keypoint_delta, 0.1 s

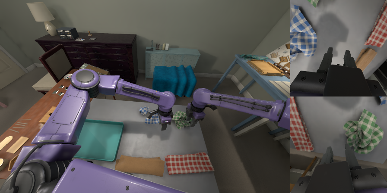R 281 554 279, 3 99 -15, -18 15 97, 34. L 104 553 256, 2 99 -15, 13 -15 -98, 32. Base. Camera 670, 0 75 66, 100 0 0

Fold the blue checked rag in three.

R472492517500504505497500514 L477493518494503505500499515 B500500500
